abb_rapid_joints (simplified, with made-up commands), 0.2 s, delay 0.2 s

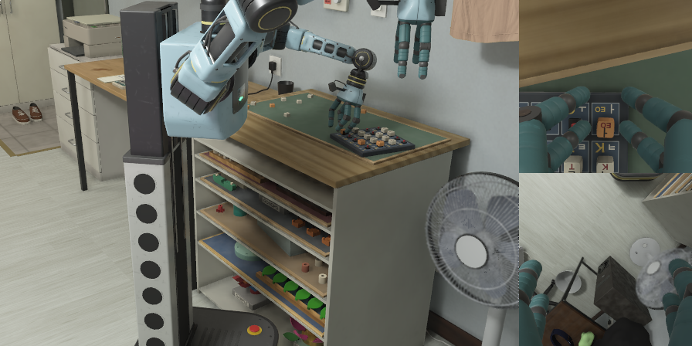R joints 146 31 -128 69 -47 104 118, 493 -240 397, 0 0 -100, 0 100 0, 112, tips 19 -66 131, 19 66 131, -19 66 131, -19 -66 131. L joints 85 83 -96 100 -78 92 138, 362 404 54, -28 -18 -94, -54 84 0, 27, tips 19 22 131, 19 -22 131, -19 -22 131, -19 22 131. Torso joints 643. Base. Camera 377 -1387 636, -14 91 -39, 99 15 1
T_ROB_R: MoveAbsJ [145.6,30.8,-127.5,68.8,-46.8,104.3,117.6], v10, fine, tool0;
T_ROB_R: g_MoveTo 111.7;
T_ROB_R: Set_thumb [18.6,-65.8,131.2];
T_ROB_R: Set_index [18.6,65.7,131.2];
T_ROB_R: Set_middle [-18.6,65.7,131.2];
T_ROB_R: Set_ring [-18.6,-65.7,131.2];
T_ROB_L: MoveAbsJ [84.6,83.4,-95.9,100.3,-77.7,91.8,138.4], v10, fine, tool0;
T_ROB_L: g_MoveTo 27.4;
T_ROB_L: Set_thumb [18.6,21.8,131.0];
T_ROB_L: Set_index [18.6,-21.7,130.8];
T_ROB_L: Set_middle [-18.6,-22.2,130.8];
T_ROB_L: Set_ring [-18.6,21.6,130.9];
Set_torso [642.6];
Set_base [0.0,0.0,0.0];

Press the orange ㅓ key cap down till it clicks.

T_ROB_L: MoveAbsJ [85.3,86.4,-94.7,100.6,-77.6,94.3,136.3], v80, fine, tool0;
T_ROB_L: g_MoveTo 28.9;
T_ROB_L: Set_thumb [18.6,22.5,130.6];
T_ROB_L: Set_index [18.6,-22.8,130.6];
T_ROB_L: Set_middle [-18.6,-22.5,130.8];
T_ROB_L: Set_ring [-18.6,22.4,130.9];
